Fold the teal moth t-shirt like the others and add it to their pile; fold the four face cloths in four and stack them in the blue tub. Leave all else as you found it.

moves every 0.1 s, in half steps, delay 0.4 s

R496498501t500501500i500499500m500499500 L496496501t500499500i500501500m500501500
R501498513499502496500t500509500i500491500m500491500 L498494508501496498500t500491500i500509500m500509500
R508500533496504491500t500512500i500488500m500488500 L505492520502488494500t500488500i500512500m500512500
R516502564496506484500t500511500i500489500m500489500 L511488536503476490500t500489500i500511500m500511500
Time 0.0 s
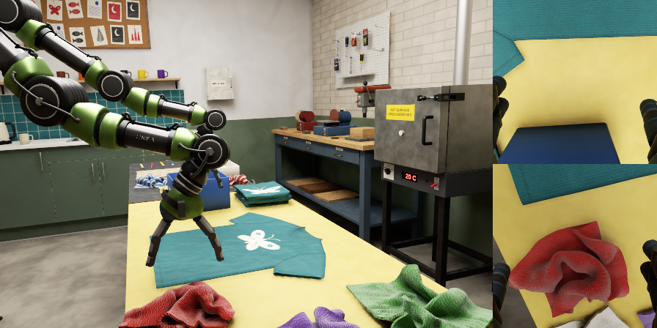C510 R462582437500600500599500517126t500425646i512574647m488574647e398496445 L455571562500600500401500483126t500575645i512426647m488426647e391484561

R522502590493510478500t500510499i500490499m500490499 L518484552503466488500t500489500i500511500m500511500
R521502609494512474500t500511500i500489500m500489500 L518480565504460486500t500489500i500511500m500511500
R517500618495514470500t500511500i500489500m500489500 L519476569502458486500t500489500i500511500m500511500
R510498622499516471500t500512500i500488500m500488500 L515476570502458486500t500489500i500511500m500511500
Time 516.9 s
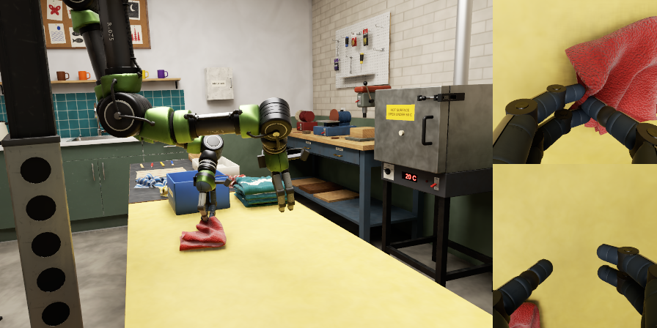C510 R520566481514599504513503401044t500469646i512530647m488530646e428505466 L463592537499600490475490404000t500515643i512501645m488509641e389504562

L500472490504500498500
L503452482505502496500
L506440477505500493500
L507432476505500493500m500508495
L508430474505500493500i500518490
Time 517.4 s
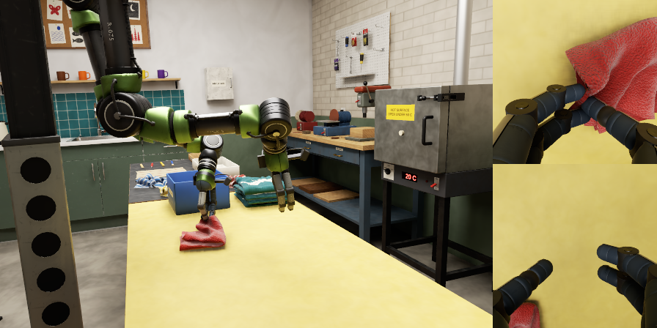C510 R520566481514599504513503401044t500469646i512530647m488530646e428505466 L463591537499600490475490404000t500515643i512501645m488509641e388504562

L508428474505500493500
L508428471505500493500
L508430471505500493500
L509430470505500493500
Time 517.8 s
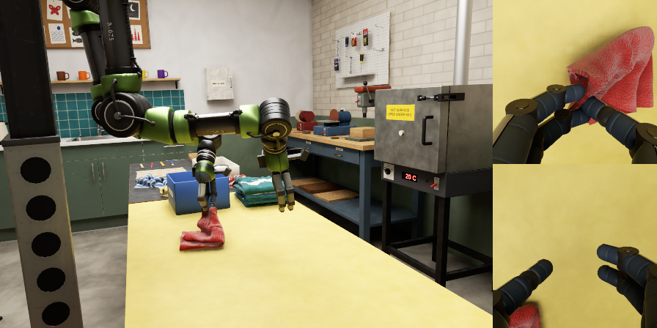C510 R520566481514599504513503401044t500469646i512530647m488530646e428505466 L465581533503600494474495403000t500515643i512501645m488509641e384505561

L509432470503500495500
L510432468503500495500
L510432468503500495500
L508432467506500495500
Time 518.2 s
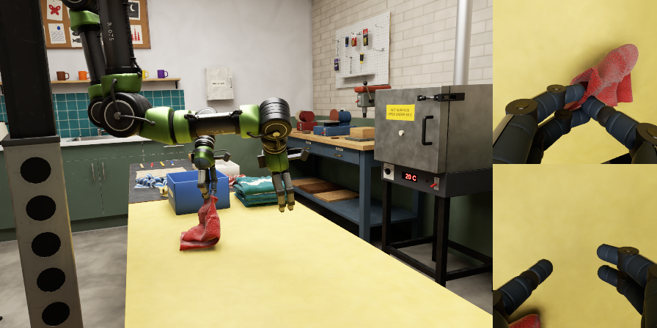C510 R520566481514599504513503401044t500469646i512530647m488530646e428505466 L466570529506600496474498403000t500515643i512501645m488509641e382505561

L511432466505500493500
L511432466505500493500
L511432466503500495500
L509434465503500495500
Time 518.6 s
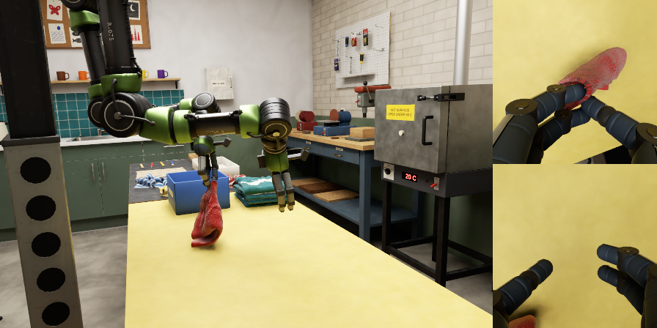C510 R520566481514599504513503401044t500469646i512530647m488530646e428505466 L469557523510600499474502403000t500515642i512501645m488509641e384505560

L509434465505500493500
L511434466505500493500
L509434465505500493500
L512434465505500493500
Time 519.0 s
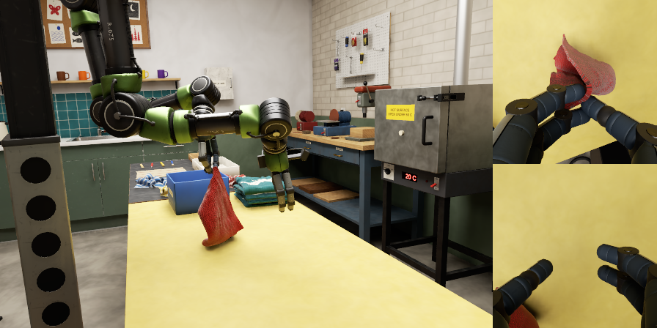C510 R520566481514599504513503401044t500469646i512530647m488530646e428505466 L471547518513599502474505403000t500515642i512501645m488509641e386504558

L512434462503500492500
L512436462503500492500
L512436462503500492500
L513436460501500491500
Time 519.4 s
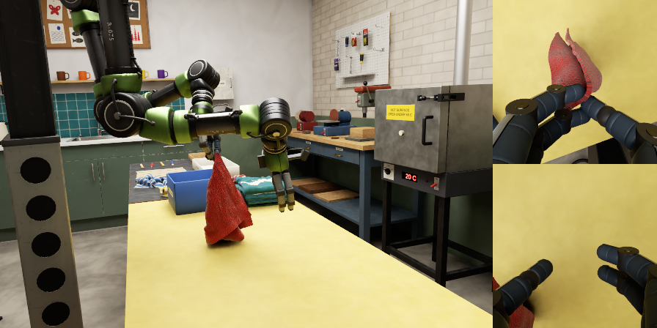C510 R520566481514599504513503401044t500469646i512530647m488530646e428505466 L473535512517598505475509404000t500515642i512501645m488509641e392503555

L513436460501500491500
L513438460501500491500
L511442464503500492500
L508448467502500494500
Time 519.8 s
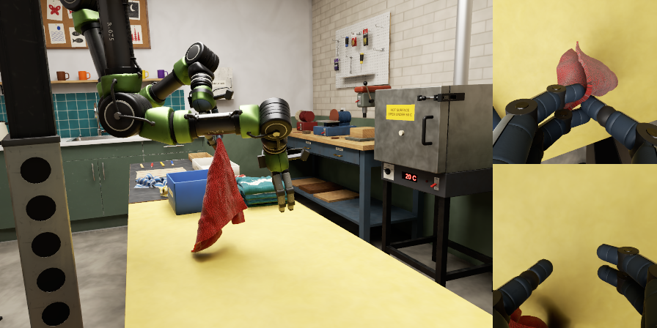C510 R520566481514599504513503401044t500469646i512530647m488530646e428505466 L476525506521598507475512404000t500515642i512501645m488509641e396502552

L505458475501500496500
L503470482501500496500
L501482491
hold
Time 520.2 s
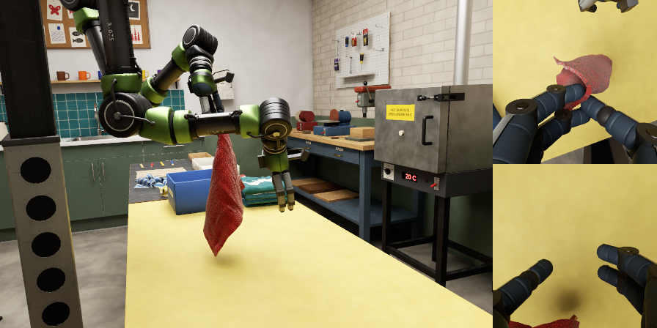C510 R520566481514599504513503401044t500469646i512530647m488530646e428505466 L478515499525596508476514404000t500515642i512501645m488509641e401500547

hold
L497498501
hold
hold
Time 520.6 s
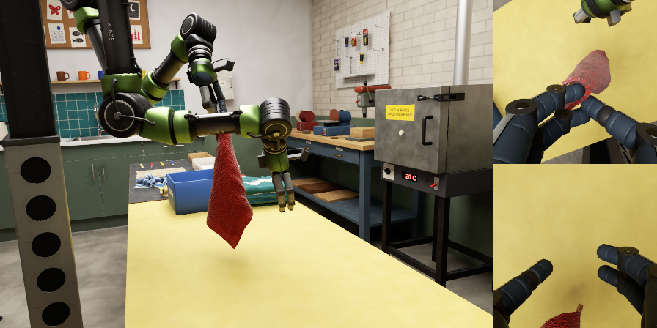C510 R520566481514599504513503401044t500469646i512530647m488530646e428505466 L480509495528596509476515404000t500514642i512501645m488509641e404498544

hold
hold
hold
hold
